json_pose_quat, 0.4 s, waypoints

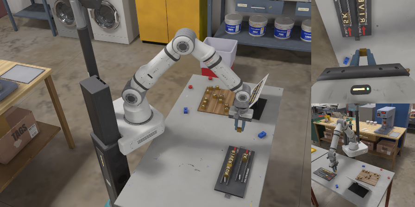R 401 -419 123, 0 0 -100, -50 87 0, 21. Base. Camera -589 -1168 1244, 44 66 -61, 79 -60 -9
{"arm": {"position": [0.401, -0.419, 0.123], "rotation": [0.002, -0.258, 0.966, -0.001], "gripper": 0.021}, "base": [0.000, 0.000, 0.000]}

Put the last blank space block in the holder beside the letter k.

{"arm": {"position": [0.318, -0.526, 0.090], "rotation": [-0.001, -0.250, 0.968, -0.004], "gripper": 0.011}}
